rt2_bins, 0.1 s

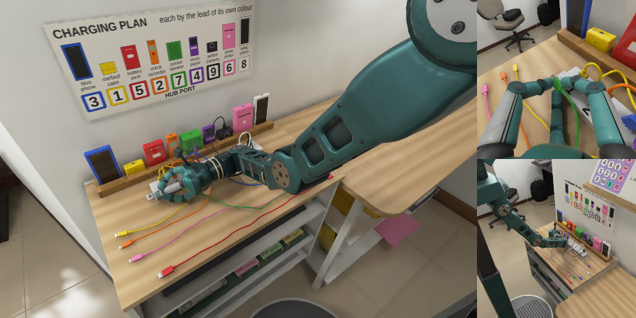R 519 195 38, 45 75 -49, 51 -66 -54, 14, tips 0 -14 151, 15 9 152, -13 8 151. Base. Camera 10 283 592, 61 -42 -67, -55 -83 1

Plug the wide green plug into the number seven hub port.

0 128 128 128 128 128 128 234 128 128 128 128 128 128 128 128 128 128 128 128
